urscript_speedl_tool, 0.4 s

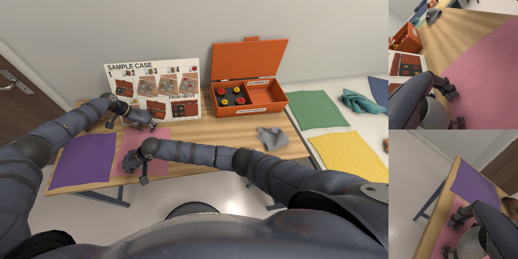R -247 660 202, -1 100 0, -100 -1 -1, 34, tips 15 22 124, 24 71 126, 7 71 126, -10 40 66, -21 39 60. L -244 661 412, 0 100 0, -100 0 -1, 34, tips 15 -22 124, 23 -71 125, 6 -71 125, -10 -40 66, -22 -39 60. Base. Head -8 58. Camera 1526, 0 85 53, 100 0 0

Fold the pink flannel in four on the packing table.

speedl(in_tool([0.001, 0.000, 0.000, 0.00, 0.00, 0.00]), a=5) # right
rq_move(190) # right
set_thumb([-0.001, 0.012, 0.000]) # right
set_index([-0.002, -0.016, 0.000]) # right
set_middle([0.000, -0.013, 0.000]) # right
set_ring([0.000, 0.000, 0.000]) # right
set_little([0.000, 0.000, 0.000]) # right
speedl(in_tool([0.001, 0.000, 0.001, 0.00, 0.00, 0.00]), a=5) # left
rq_move(187) # left
set_thumb([0.000, -0.012, 0.000]) # left
set_index([0.000, 0.013, -0.001]) # left
set_middle([0.000, 0.011, -0.001]) # left
set_ring([0.000, 0.000, 0.000]) # left
set_little([0.000, 0.000, 0.000]) # left
set_base([0.000, 0.000, 0.000])
set_head([0.00, 0.00])
